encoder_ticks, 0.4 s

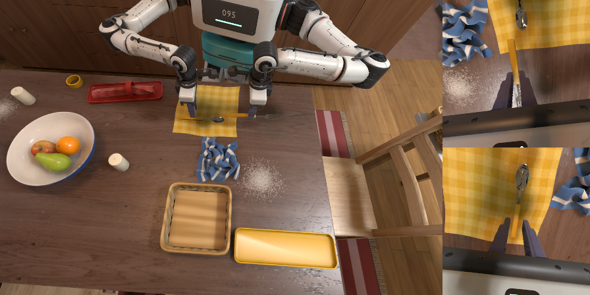R joints 85 22 -80 104 87 -98 -26, 410 -49 61, 1 0 -100, 96 29 1, 28. L joints 97 48 -85 120 99 -97 0, 376 178 108, 1 1 -100, -96 -29 -1, 15. Torso joints 232. Base. Camera 837 214 754, -41 -13 -90, -34 94 2
3019,2301,1132,3230,3042,930,1754,28,3157,2589,1086,3418,3180,944,2052,15,232,0,0,2048

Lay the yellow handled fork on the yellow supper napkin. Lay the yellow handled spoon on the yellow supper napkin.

3033,2382,1158,3230,3064,907,1676,25,3161,2465,1058,3400,3137,980,2151,9,233,0,0,2048
